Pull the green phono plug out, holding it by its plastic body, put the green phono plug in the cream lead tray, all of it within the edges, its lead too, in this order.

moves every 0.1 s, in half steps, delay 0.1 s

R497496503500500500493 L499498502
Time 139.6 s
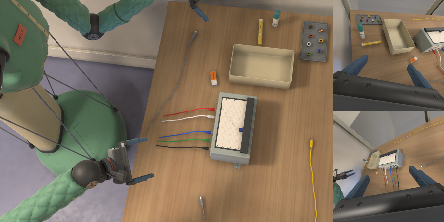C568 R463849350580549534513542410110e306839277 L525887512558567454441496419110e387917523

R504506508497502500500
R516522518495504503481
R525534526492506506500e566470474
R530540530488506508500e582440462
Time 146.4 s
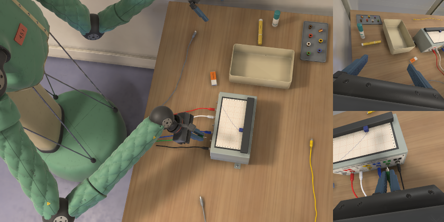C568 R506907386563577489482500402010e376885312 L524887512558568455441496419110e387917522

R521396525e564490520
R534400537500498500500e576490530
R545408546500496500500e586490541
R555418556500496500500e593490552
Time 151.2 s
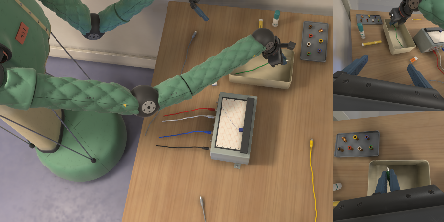C568 R593920465548588500501500400010e453859407 L525887513558567454441496419110e386917522

R498540499500500506500
R497530497
R495522496
R495510496500500500500
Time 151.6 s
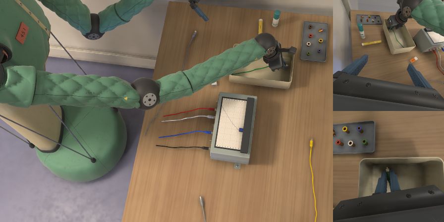C568 R593928465545589500501500400010e454857412 L525887513558567454441496419110e386917522

hold
hold
hold
R497494497502500501522
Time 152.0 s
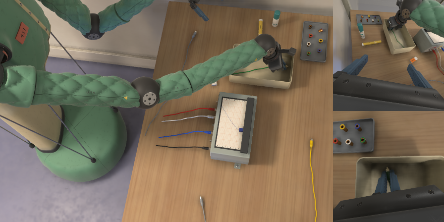C568 R593928465545589500501500400010e454857412 L525887513558567454441496419110e386917522

hold
R494494498500500500500
R494496498
R495486496
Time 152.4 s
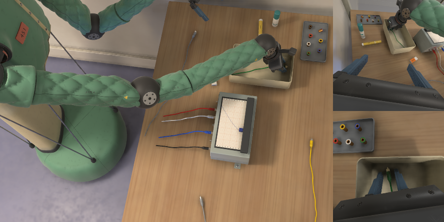C568 R593928465545589500501500400032e454857412 L525887513558567454441496419110e386917522

R494462498
R488434498
R484412500
R477402496501500498540
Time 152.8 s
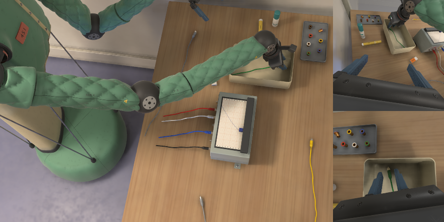C568 R592917465545589500501500400032e454858406 L525887513558567454441496419110e386917522

R465404495501500496540
R453412487501500493540
R442420482501500490500
R433426480499500489500
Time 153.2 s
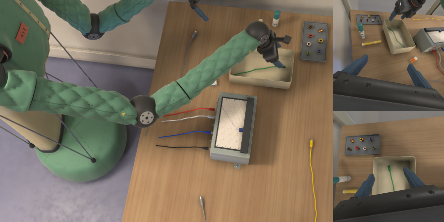C568 R583898463550587501501500400080e450864392 L525887513558567454441496419110e386917522

R429432479500500487500
R429432479500500487500
R427432478500500487500e473528451
R431436479499500489500e475524458
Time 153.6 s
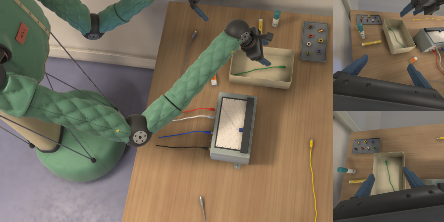C568 R570886459557582500501500400080e445869381 L525887513558567454441496419110e386917522

R446452483501500490500
R466468490
R484484494
R494492498500500500500
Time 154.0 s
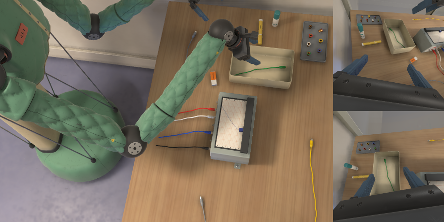C568 R561877456561579501501500400080e440874373 L525887513558567454441496419110e387917522

R497496500
hold
R497496500
hold
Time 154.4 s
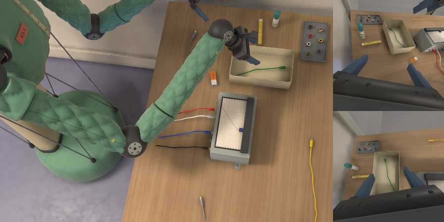C568 R560877456562579501501500400080e440874373 L525887513558567454441496419110e387917522

hold
hold
hold
hold
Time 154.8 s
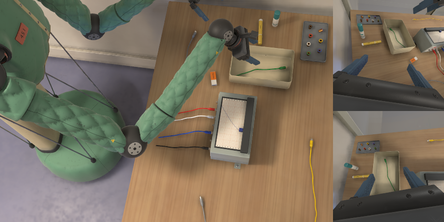C568 R560877456562579501501500400080e440874373 L525887513558567454441496419110e387917522

hold
hold
hold
hold
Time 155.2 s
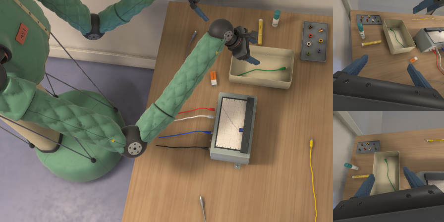C568 R560877456562579501501500400080e440874373 L525887513558567454441496419110e387917522

hold
hold
hold
hold
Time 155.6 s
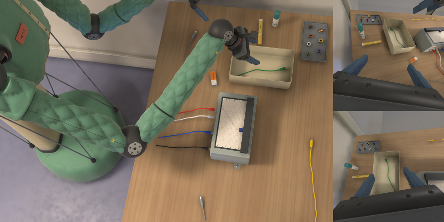C568 R560877456562579501501500400080e440874373 L525887513558567454441496419110e387917522

hold
hold
hold
hold
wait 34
done
